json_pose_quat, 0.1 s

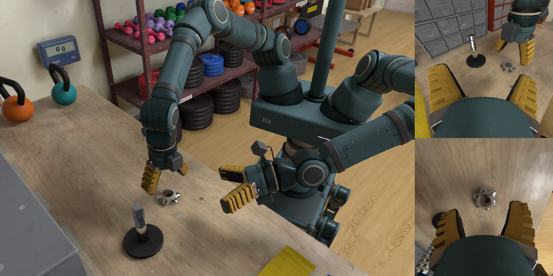R 677 -201 67, 0 0 -100, -96 27 0, 72. L 685 -38 125, 53 -80 -28, -85 -49 -19, 87. Camera 1149 197 647, -70 -41 -59, -51 86 1
{"right": {"position": [0.677, -0.201, 0.067], "rotation": [0.001, -0.603, 0.797, 0.001], "gripper": 0.072}, "left": {"position": [0.685, -0.038, 0.125], "rotation": [0.229, 0.662, -0.449, 0.554], "gripper": 0.087}}

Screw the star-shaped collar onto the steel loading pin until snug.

{"right": {"position": [0.677, -0.200, 0.059], "gripper": 0.071}, "left": {"position": [0.685, -0.038, 0.124]}}
